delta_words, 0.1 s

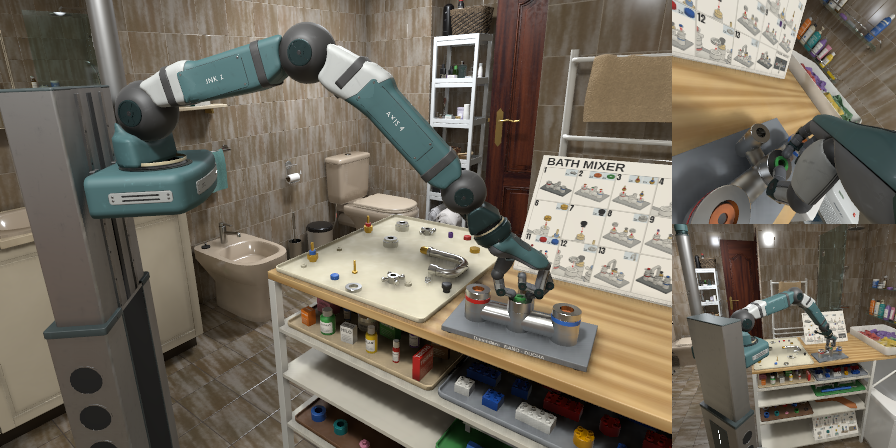R 326 407 745, 0 100 0, 97 0 -24, 6, tips 18 31 107, 18 61 108, 7 44 65. Base. Camera 1359, -1 31 95, 100 4 0

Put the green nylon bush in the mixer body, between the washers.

R right 0 tipaway 0 close 4t500501498i501496498m500500500 B500500500
